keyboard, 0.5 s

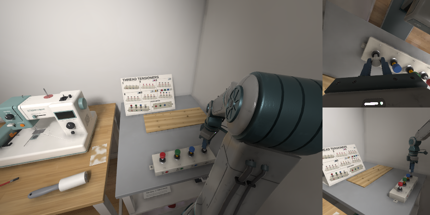R 233 525 418, 0 100 0, -73 0 -68, 27. Base. Camera 634, 0 57 82, 100 0 0

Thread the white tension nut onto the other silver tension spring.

> f6 x27
